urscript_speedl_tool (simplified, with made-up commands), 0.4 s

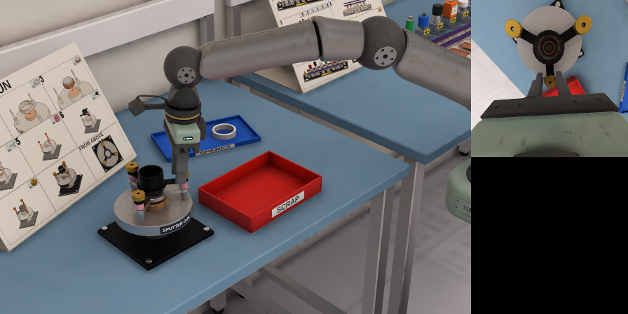R -124 811 1302, -10 99 -3, -27 0 96, 27. Base. Camera 1810, -1 51 86, 100 2 0

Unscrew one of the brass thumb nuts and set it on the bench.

speedl(in_tool([-0.057, 0.017, -0.007, 0.00, 0.00, 0.00]), a=5)
rq_move(194)
set_base([0.000, 0.000, 0.000])
